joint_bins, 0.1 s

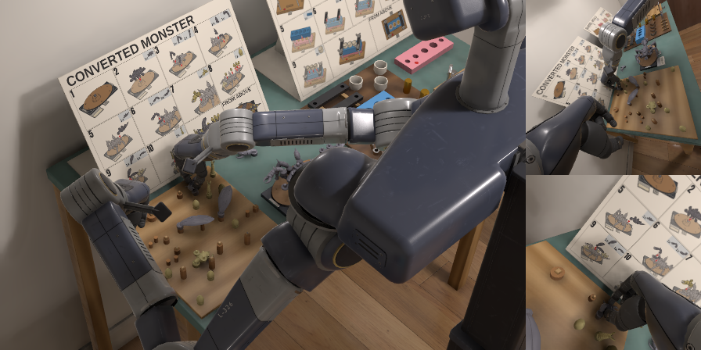R joints -10 46 -52 53 7 -60 50, 589 79 23, 0 1 -100, 99 13 0, 1, tips 15 34 125, 16 57 126, 6 43 74, -10 40 66, -21 39 60. L joints 76 55 -72 94 82 -81 -46, 456 298 162, 0 0 -100, -57 82 0, 9, tips 15 -30 124, 15 -64 125, 7 -44 74, -9 -40 66, -21 -39 60. Torso joints 649. Base. Camera -402 787 1345, 50 -46 -73, -66 -75 1

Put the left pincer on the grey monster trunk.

128 128 128 128 128 128 128 0 128 128 128 128 128 128 128 128 127 128 128 128 128 128 128 128 128 128 128 128 128 128 25 128 128 128 128 128 128 128 128 128 128 128 128 128 128 128 128 128 128 128
